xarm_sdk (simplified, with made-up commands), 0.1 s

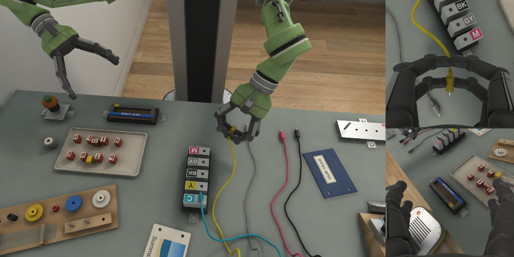R 362 -333 151, 54 62 -57, 65 -74 -18, 126, tips 18 -74 147, 18 74 147, -18 74 147, -18 -74 147. L 531 14 79, 32 -44 -84, -61 -77 17, 0, tips 19 6 129, 18 -3 129, -18 -10 128, -18 12 129. Base. Camera 859 -98 625, -55 3 -84, 7 100 -1
right.set_servo_cartesian([362.0, -332.8, 151.2, -162.3, -53.4, 26.9])
right.set_gripper_position(850)
right.move_thumb(18.4, -73.8, 146.7)
right.move_index(18.4, 73.6, 146.7)
right.move_middle(-18.4, 73.6, 146.7)
right.move_ring(-18.4, -73.6, 146.7)
left.set_servo_cartesian([531.4, 14.3, 79.0, 168.9, -31.1, -32.6])
left.set_gripper_position(0)
left.move_thumb(18.8, 6.2, 129.1)
left.move_index(18.4, -3.0, 129.1)
left.move_middle(-18.4, -10.1, 127.9)
left.move_ring(-18.4, 11.6, 128.7)
base.move(0.0, 0.0, 0.0)

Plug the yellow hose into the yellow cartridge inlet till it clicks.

right.set_servo_cartesian([362.1, -332.9, 151.2, -162.4, -53.4, 27.0])
left.set_servo_cartesian([545.1, 5.6, 95.7, 165.1, -41.7, -35.8])
left.set_gripper_position(2)
left.move_thumb(18.9, -12.6, 113.0)
left.move_index(18.4, 26.2, 102.2)
left.move_middle(-18.4, 19.0, 105.8)
left.move_ring(-18.4, -18.5, 104.7)
